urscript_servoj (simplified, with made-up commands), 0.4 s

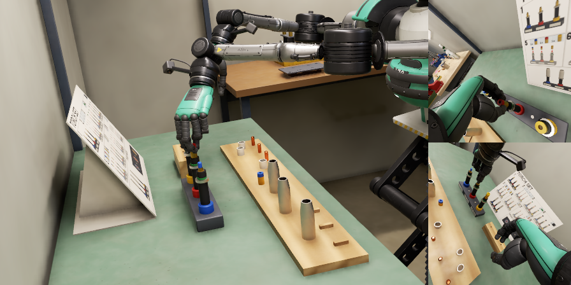R joints 86 72 -66 103 91 -67 -1, 530 -289 183, 0 0 -100, 85 52 0, 29, tips 15 25 124, 23 69 126, 6 69 125, -10 40 66, -21 39 59. L joints 102 -10 -95 36 61 -96 96, 647 1 139, -1 1 -100, -61 -79 0, 7, tips 14 -36 124, 24 -58 126, 6 -57 125, -10 -40 62, -21 -39 56. Torso joints 251. Base. Camera 775 1106 519, -15 -93 -32, -97 20 -12
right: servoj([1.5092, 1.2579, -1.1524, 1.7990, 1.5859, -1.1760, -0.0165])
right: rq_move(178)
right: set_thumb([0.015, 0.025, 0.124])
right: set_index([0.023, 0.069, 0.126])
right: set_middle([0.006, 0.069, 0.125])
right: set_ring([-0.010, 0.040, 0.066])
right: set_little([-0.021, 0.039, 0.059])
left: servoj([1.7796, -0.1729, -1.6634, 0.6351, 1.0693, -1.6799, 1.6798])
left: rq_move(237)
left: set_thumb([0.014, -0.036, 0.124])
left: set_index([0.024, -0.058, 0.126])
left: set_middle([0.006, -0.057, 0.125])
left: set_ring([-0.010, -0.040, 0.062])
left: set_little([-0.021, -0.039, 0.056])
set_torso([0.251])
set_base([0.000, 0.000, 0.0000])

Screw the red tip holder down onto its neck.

left: servoj([1.7970, 0.1697, -1.6488, 1.1500, 1.0743, -1.3860, 1.3254])
left: rq_move(255)
left: set_thumb([0.016, -0.047, 0.120])
left: set_index([0.022, -0.050, 0.123])
left: set_middle([0.006, -0.052, 0.123])
left: set_ring([-0.010, -0.040, 0.058])
left: set_little([-0.021, -0.040, 0.053])
set_base([0.000, 0.000, -0.0002])
